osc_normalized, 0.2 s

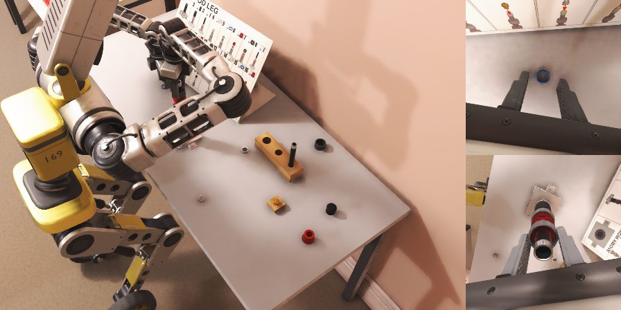R 334 -1 211, -1 2 -100, 79 61 0, 39. L 396 236 29, 0 1 -100, -14 -99 -1, 42. Base. Camera -117 -929 1186, 35 51 -78, 82 -57 0

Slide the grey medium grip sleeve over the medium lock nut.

[0.005, -0.002, -0.025, 0.043, 0.038, 0.000, 0.30, 0.000, 0.000, 0.000, 0.000, 0.000, 0.000, 0.24, 0.000, 0.000, 0.000]
